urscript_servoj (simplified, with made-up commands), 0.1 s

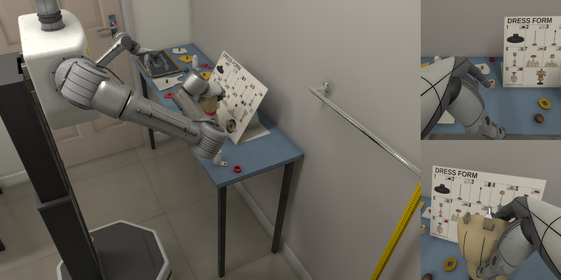R joints 51 27 -78 105 12 -59 111, 594 110 1027, 0 53 -85, 100 0 0, 74, tips 11 4 134, 25 94 135, 7 95 135, -11 92 131. L joints -8 25 24 119 50 -76 23, 483 460 1004, 15 -51 -84, -95 -31 2, 53, tips 11 -3 134, 17 -98 135, 7 -47 80, -11 -43 71. Torso joints 911. Base. Camera 45 -1137 1916, 31 70 -64, 91 -42 -1
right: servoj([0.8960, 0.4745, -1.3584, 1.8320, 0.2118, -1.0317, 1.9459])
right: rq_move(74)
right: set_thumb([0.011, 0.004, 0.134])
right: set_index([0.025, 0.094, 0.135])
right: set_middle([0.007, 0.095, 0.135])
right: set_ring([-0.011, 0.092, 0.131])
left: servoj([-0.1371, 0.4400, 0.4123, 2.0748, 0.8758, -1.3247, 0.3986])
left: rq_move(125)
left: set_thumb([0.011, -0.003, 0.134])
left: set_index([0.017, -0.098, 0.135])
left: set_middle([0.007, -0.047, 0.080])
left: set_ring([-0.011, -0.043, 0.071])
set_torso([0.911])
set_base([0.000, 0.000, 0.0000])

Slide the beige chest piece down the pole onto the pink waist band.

right: servoj([0.8937, 0.4742, -1.3586, 1.8320, 0.2094, -1.0322, 1.9466])
right: rq_move(109)
right: set_thumb([0.010, 0.010, 0.134])
right: set_index([0.025, 0.090, 0.135])
right: set_middle([0.007, 0.093, 0.135])
right: set_ring([-0.011, 0.091, 0.131])
left: rq_move(124)
left: set_thumb([0.011, -0.004, 0.134])
set_base([0.000, 0.000, 0.0003])
